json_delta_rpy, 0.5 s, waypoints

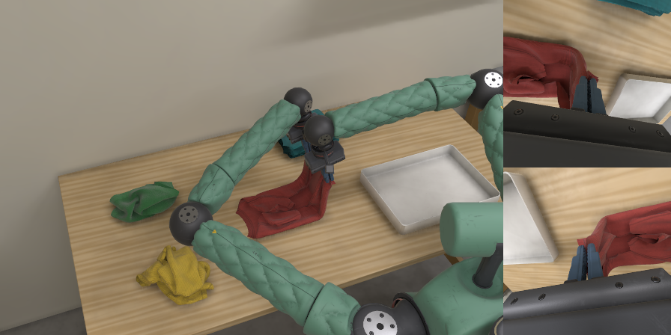R 631 86 178, 0 -23 -97, 0 97 -23, 5. L 779 86 176, 0 -23 -97, 0 -97 23, 3. Base. Camera -450 739 1389, 68 -25 -68, -35 -94 -1

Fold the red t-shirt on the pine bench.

{"right": {"position": {"x": -3.5, "y": 74.4, "z": 3.7}, "rotation": {"roll": -5.1, "pitch": -0.3, "yaw": 0.5}, "grip": 0.00}, "left": {"position": {"x": -1.5, "y": 75.1, "z": 4.6}, "rotation": {"roll": -5.2, "pitch": 0.0, "yaw": 0.0}, "grip": 0.05}, "base": {"forward": 0.0, "left": 0.1, "turn_left": 0.0}}
